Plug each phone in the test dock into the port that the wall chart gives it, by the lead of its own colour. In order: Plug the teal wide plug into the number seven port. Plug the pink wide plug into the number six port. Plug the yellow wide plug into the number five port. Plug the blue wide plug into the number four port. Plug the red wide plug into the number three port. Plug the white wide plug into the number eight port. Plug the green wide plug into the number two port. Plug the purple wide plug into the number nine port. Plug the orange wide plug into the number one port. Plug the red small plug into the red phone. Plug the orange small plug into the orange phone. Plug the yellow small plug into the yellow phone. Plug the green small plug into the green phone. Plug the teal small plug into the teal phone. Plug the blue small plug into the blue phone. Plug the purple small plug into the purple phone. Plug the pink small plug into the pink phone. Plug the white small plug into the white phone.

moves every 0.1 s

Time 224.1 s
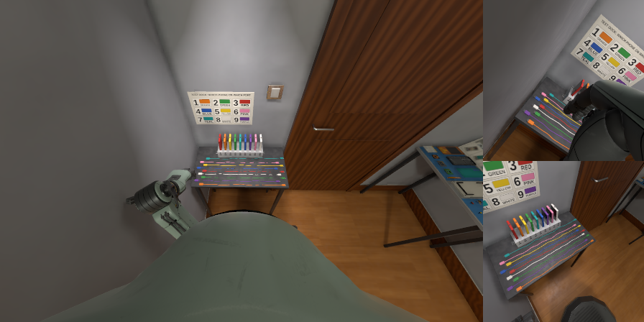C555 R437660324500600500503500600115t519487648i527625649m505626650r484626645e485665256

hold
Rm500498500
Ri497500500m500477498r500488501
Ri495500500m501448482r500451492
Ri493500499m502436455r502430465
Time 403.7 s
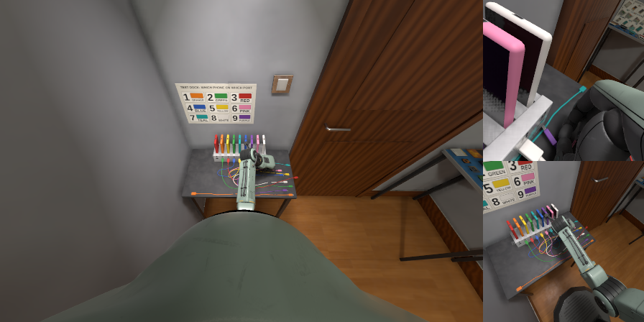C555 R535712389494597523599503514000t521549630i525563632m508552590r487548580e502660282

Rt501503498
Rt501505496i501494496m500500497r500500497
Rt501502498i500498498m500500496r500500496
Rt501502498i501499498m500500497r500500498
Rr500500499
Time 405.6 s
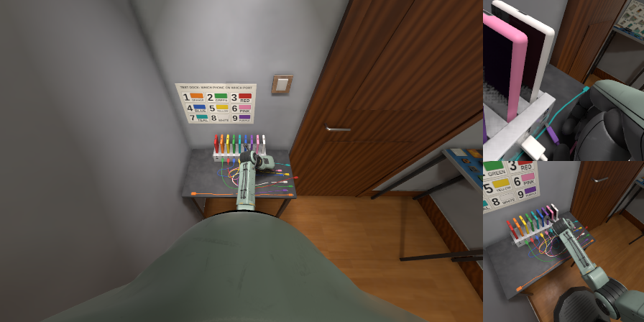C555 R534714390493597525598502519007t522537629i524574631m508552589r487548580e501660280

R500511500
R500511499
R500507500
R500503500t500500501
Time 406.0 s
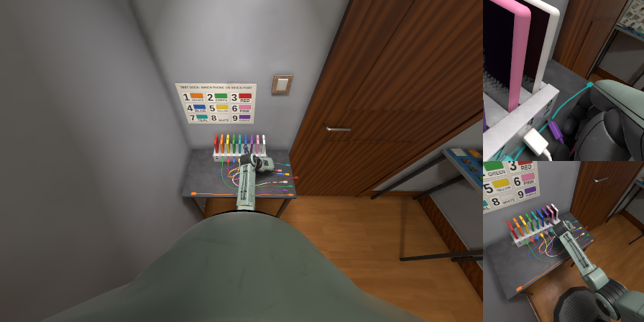C555 R534718390493596525598502519007t522537629i524574631m508552589r487548580e502661279

hold
Rt500502500i500498500
Rt500505499i500495500
hold
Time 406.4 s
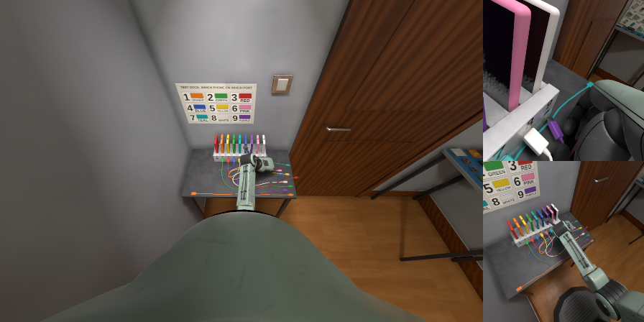C555 R534718390493596526598502519005t522539629i524573631m508552589r487548580e502661279

Rt500504500i500499500
Ri500501500
Rt500503500
Rt500503500
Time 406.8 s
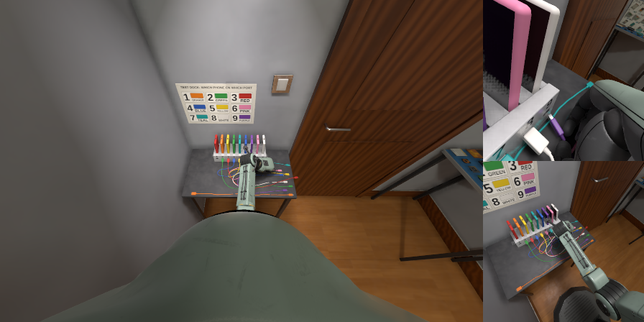C555 R534718390493596526598502519000t522542629i524572631m508552589r487548580e502661279

Rt500504500
hold
Rt501504500
hold
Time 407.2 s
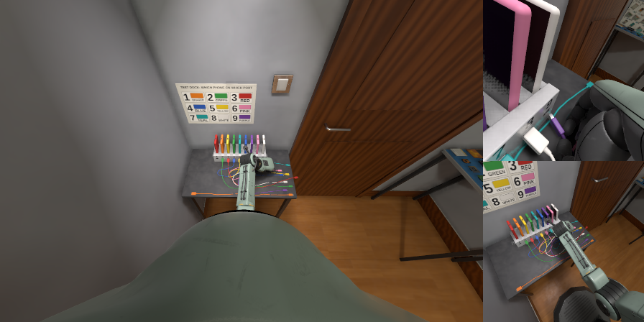C555 R534718390493596525598502519000t522546629i524572631m508552589r487548580e502661279

Rt500503500
Rt500504500
hold
Rt500499500
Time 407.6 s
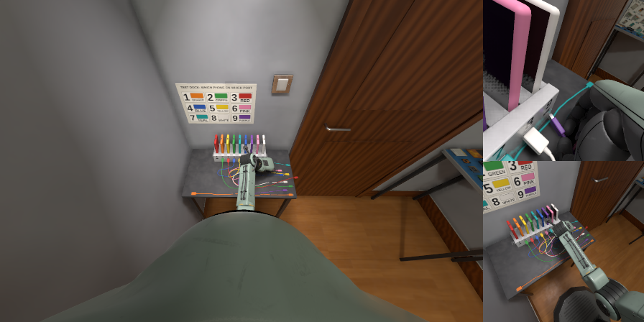C555 R534718390493596526598502519000t522548629i524573631m508552589r487548580e502661279

Rt501501499i501496499m500500499r500500499
Rt501503497i501494497m500500496r500500496
Rt501504498
R500500500t501503498m500500496r500500496
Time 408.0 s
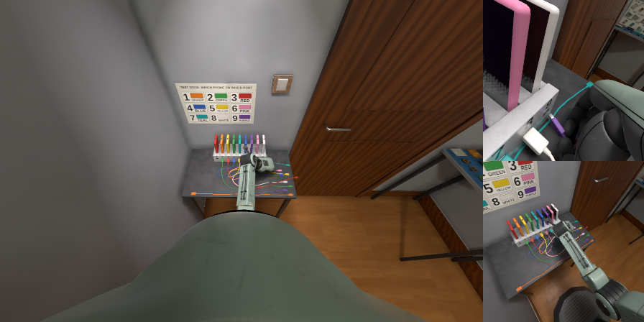C555 R534718389493596525598502519000t522548628i524571630m508552586r487548576e501661279

R500496498t500502499i500498499m500500496r500500497
R501493496t500501500m500500496r500500497
R502492495r500501498
R502492495
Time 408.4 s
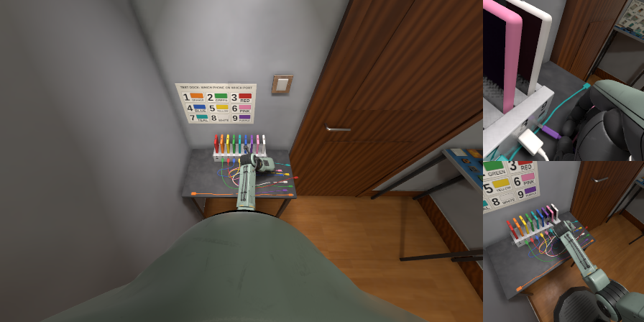C555 R534715388493596525598502519000t522549628i524570629m508552582r487549573e502661278

R502490493r500501500
R501488492t500500501i500500501m500500508r500499507
R501487491t500503501i500497501
R501489492
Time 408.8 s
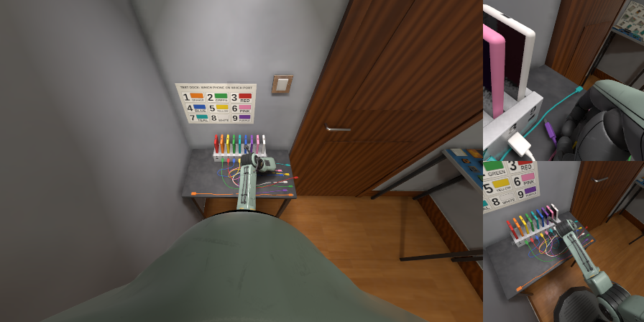C555 R535710384493596526598502519000t522549629i524569630m508552587r487548578e502662274

R500494496t500504500i500496500
Rt500500499i500495500
Ri500499500
Rt501502498i501498498m500500499r500501499
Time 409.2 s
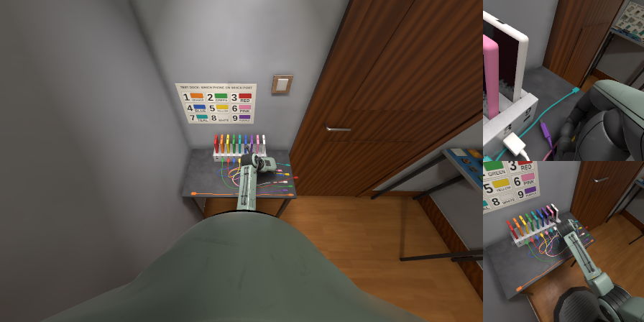C555 R535709383493596525598502519000t522550629i525566631m508552589r487548579e501662273

Rm500500497r500500497
R500500500501500500500i500498499r500500497
R502501501505503500500t500498500i499502500r500500499
R503502502509506501500t500489502i499508500m500500502r500500502
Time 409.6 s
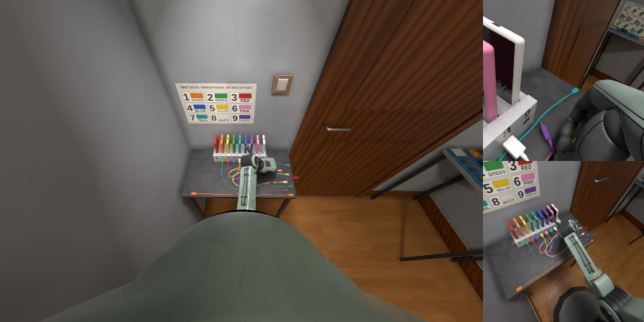C555 R535709384494595531599501516000t522549628i525567630m508552586r487548577e501663273

R504502503512507501500t500484502i499512500r500500503
R505502503513508500500t500486502m499500503
R504503503513508500500t500492500
R503505504511507501500t500498498i499502500
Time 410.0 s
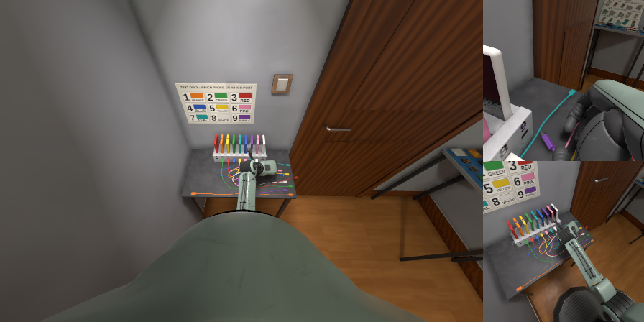C555 R537710386498588548600500504012t522534630i524578630m508552590r487548579e501664268

R502506505508504501500
R501507505504502500500t500500499
R501508505
R500508506
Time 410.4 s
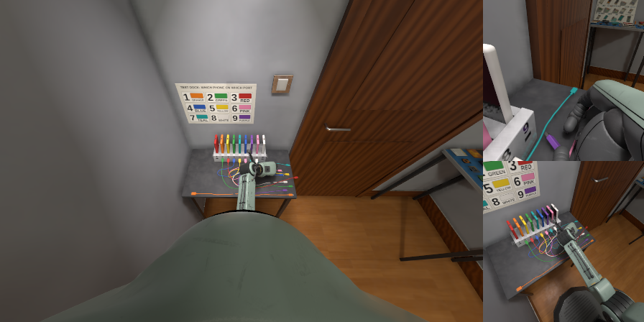C555 R538713389499585553600500501012t522534628i523579630m508552590r487548579e501664268

R500508506
R500508506
R500508506
R500507505
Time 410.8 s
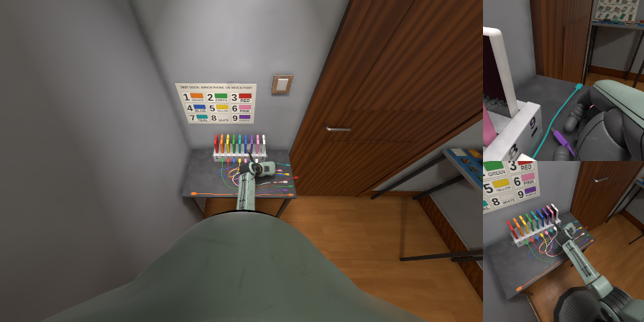C555 R538717391499585553600500501012t522534628i523579630m508552590r487548579e501663271

R500504503
hold
hold
Rt500501500i500498500
Rt500505500i501495500
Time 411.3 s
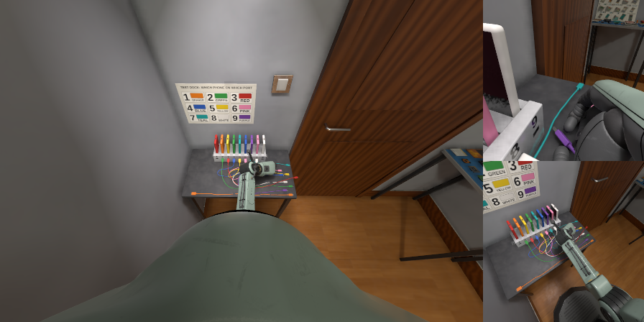C555 R538717392499585553600500501012t522534628i523579630m508552590r487548579e501663272

hold
Ri501495500
Ri500495500
Ri500495500
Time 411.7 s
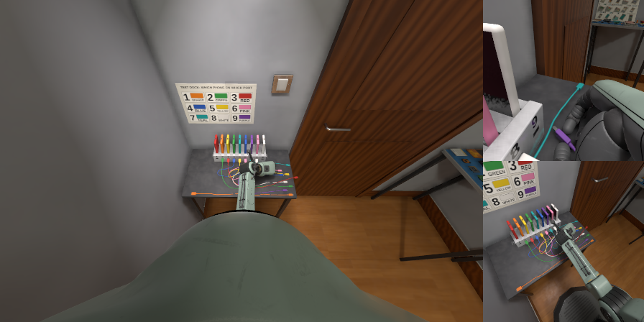C555 R538717392499585553600500501004t522539629i524573631m507552590r487548579e501663272

Rt500501500i500495500
Rt500503500i501495500
Rt500504500i501495500
Rt500504500i501495500
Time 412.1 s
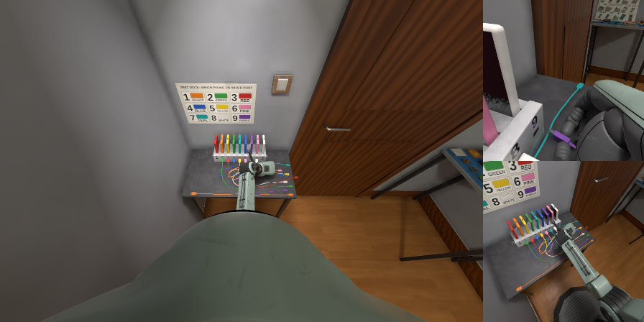C555 R538717392499585553600500501000t522541629i525567631m507552590r487548579e501663272

Rt500501499i500498499
Rt500504498i500495497m500500497r500500498
Rt501506497i501494496m501500496r500500496
Ri501494497
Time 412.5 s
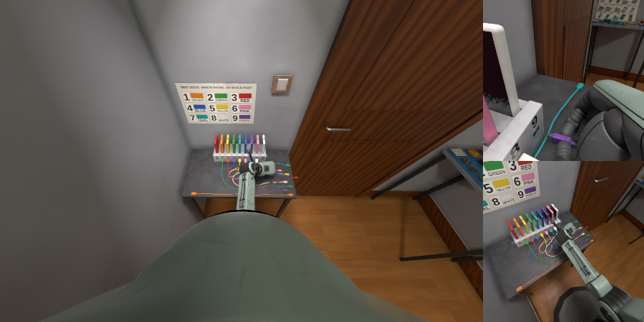C555 R538717392499585553600500501000t522543628i525565631m508552587r487548578e501663272

Rm500500496r500500496
R500501500m500500496r500500497
Rm500500496r500500497
Rm500500496r500501497
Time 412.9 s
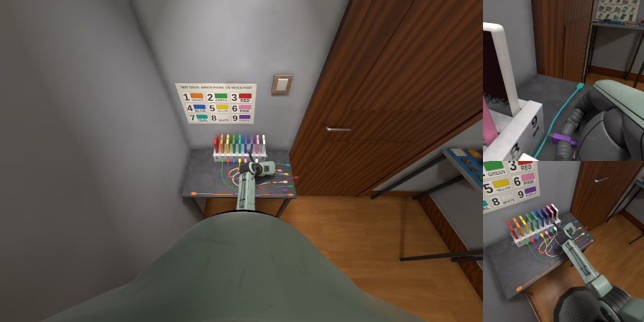C555 R538717392499585553600500502000t522543628i525565631m508552582r487549574e501663272

hold
Rm500500496r500501497
hold
R501497498t501507497i501493496m500501497r500501497
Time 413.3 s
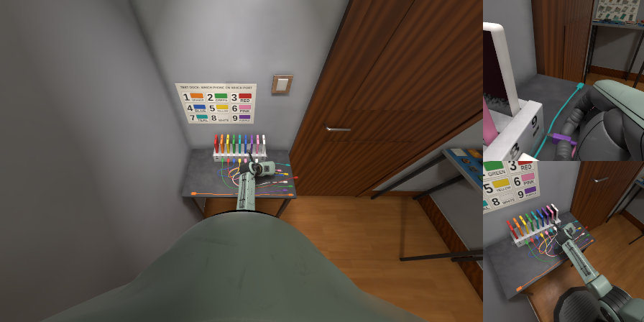C555 R538717392499585553600500502000t522543628i525565631m508552578r486550571e501663272

R502492494r500501497
R504488492m500501499
R504487492m500501499r500501499
R503487491
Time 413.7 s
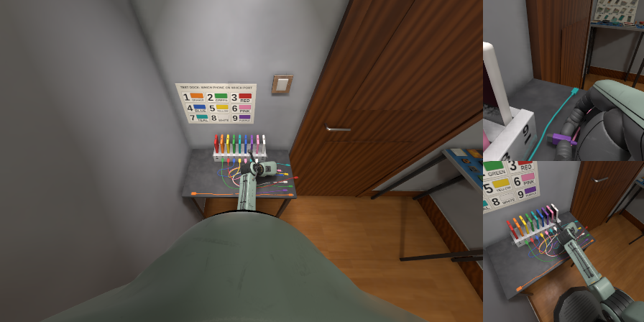C555 R539713389499585553600500501000t522543628i525565631m508554576r486551568e501664269

R502487491
R499484491501498500500
R495479488501497499500
R490473486500495499500
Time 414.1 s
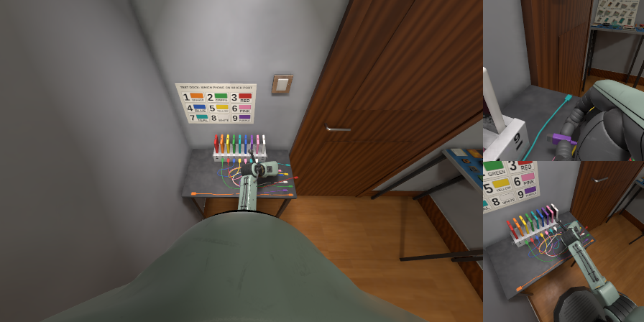C555 R539706384498584554600500504000t522543628i525565631m508554575r486552568e501665263

R485470484500493499500
R480471484501491498500
R475476485501488497500
R470482487501484497500
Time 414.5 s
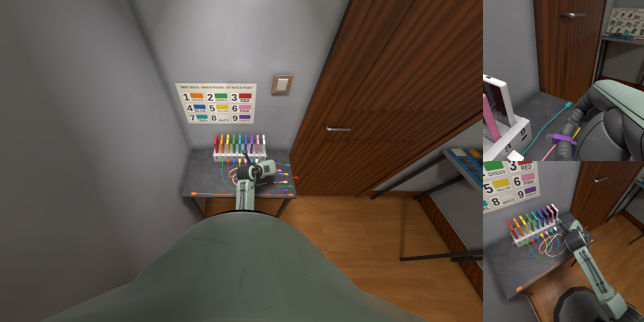C555 R530693377494584554598496517000t522543628i525565631m508554575r486552568e499666254

R466489490502482497500
R466495492502482497500
R465499493502481497500
R465500494502481497500
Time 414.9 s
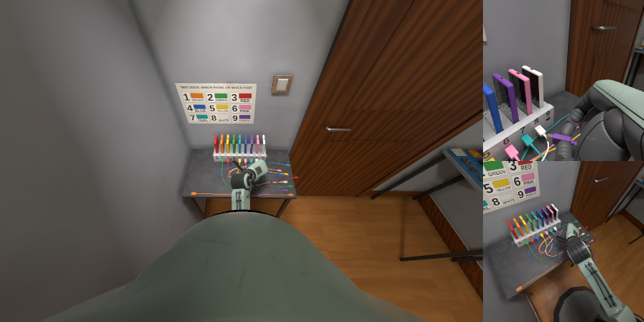C555 R514690373484584552590490543000t522543628i525565631m508554575r486552568e499667243

R465500494502481497500
R465501494502481497500
R466500494502482497500
R465500494501482497500
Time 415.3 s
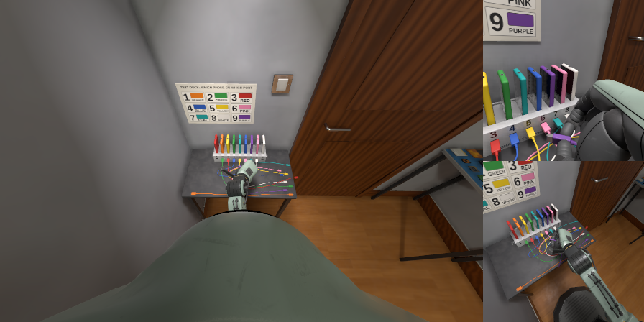C555 R499690370474584548574484566000t522543628i525565631m508554575r486552568e499666236

R464501494501481498500
R463502494502481498500
R461504494502481497500
R461506495501483497500
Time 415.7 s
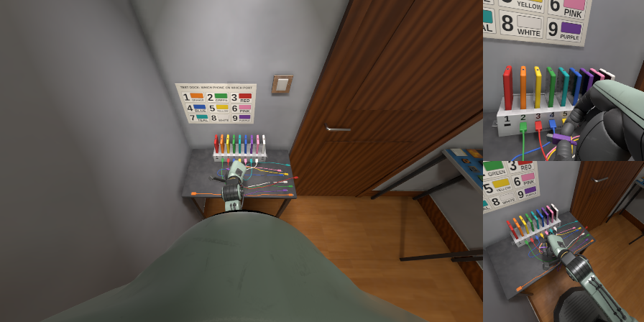C555 R482691368466584542551480583000t522543628i525565631m508554575r486552568e500666233

R462508497501486498500
R463510498501489499500
R465512498501491500500
R466513499501493500500
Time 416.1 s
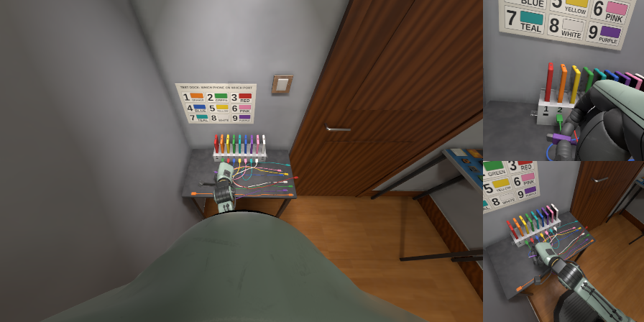C555 R465695366462585536535477591000t522543628i525565631m508554575r486552568e501666234

R467514499500494500500
R467516499500494500500
R468516499500494499500
R468515499500495499500
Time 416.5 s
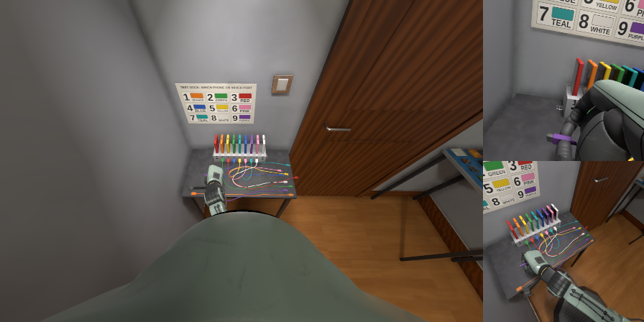C555 R451702366460586533527476593000t522543628i525565631m508554575r486552568e501666238

R470515499501495500500
R476516499500496500500
R485514500500498500500
R492514500
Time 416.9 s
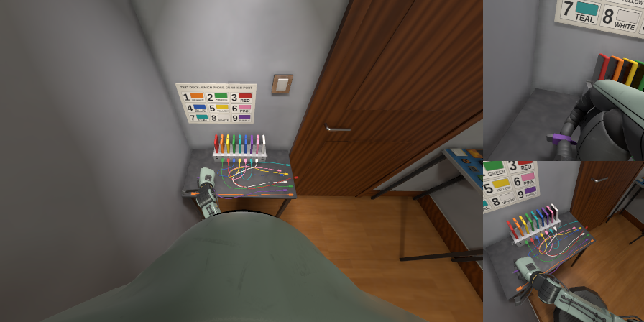C555 R440708366459586532522475594000t522543628i525565631m508554575r486552568e500667242

R495515499
R496515500
R496515500
R497511500
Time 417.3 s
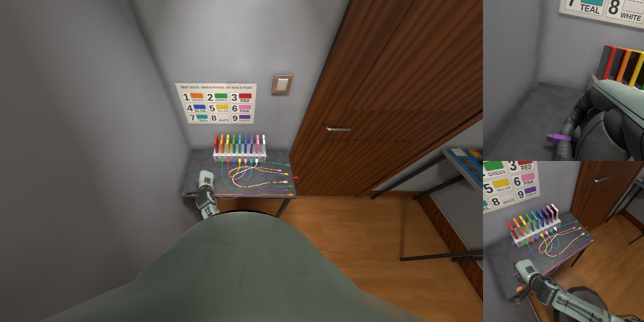C555 R438715366459586532522475594000t522543628i525565631m508554575r486552568e500667243

hold
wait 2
Rt501505498i501495497
Rt500501499i500498499
Rt500499500i500501500
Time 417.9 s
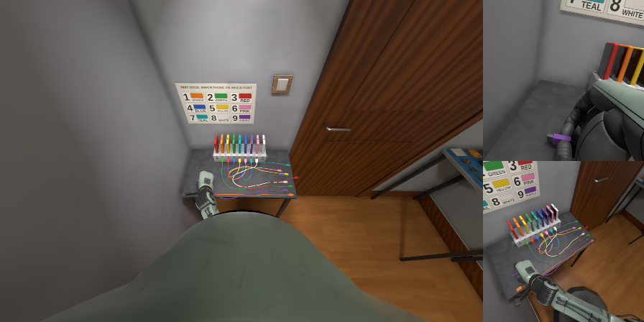C555 R438716366459586532522475594000t522543628i525566631m508554575r486552568e499667243

hold
Rt500499500i500501500
Rt500499500i500501500
Rt500496500i499503500
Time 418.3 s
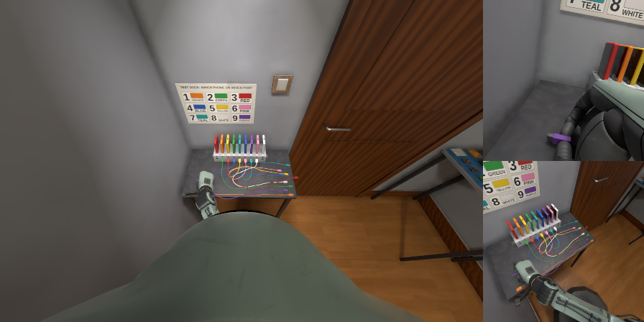C555 R438716366459586532522475594000t522542628i525567631m508554575r486552568e499667243

Rt501491500i499510499m500499505r500498504
Rt501488501i499512499m500499507r500499506
Rt501486502m500500507r500499506
Rt499489501m500500507r500499507
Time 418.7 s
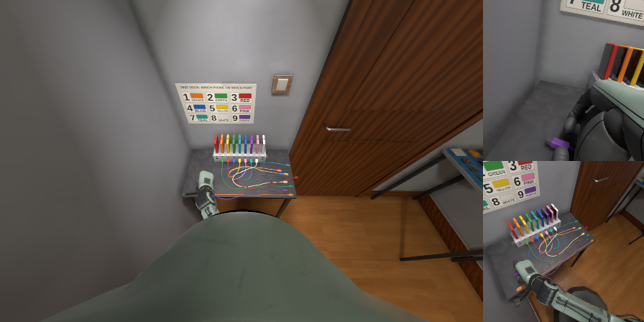C555 R438716366459585532522475594016t523531628i523579630m508553582r486550573e499667244

Rt499492500m500500506
Rm500499505r500499504
Rm500499503r500499502
Rt498499501
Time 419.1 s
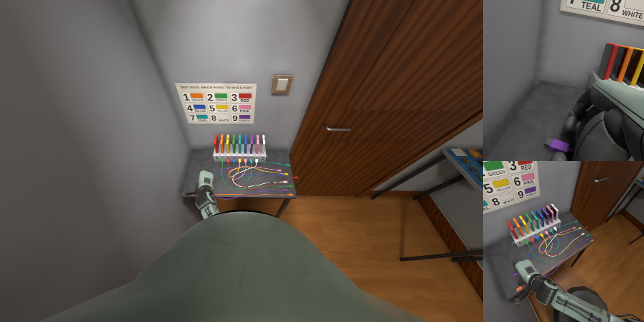C555 R438715366459586531522476595022t524525628i523580630m508552589r486549579e499667244

Rt498500501r500500501
Rt498501500
Rt498502499
Rt497503499
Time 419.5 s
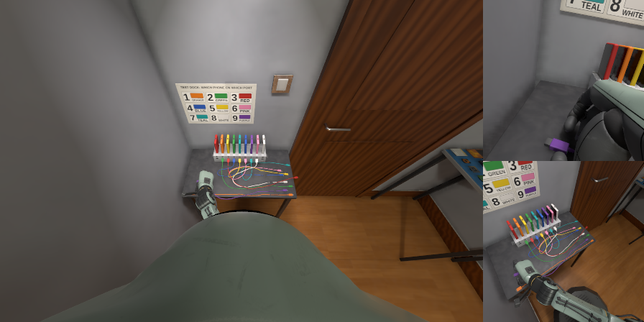C555 R438715366459586531522476595020t523526628i523580630m508552589r486549580e499667244

Rt497503500
Rt497503500
hold
Rt498502499
Rt498502500
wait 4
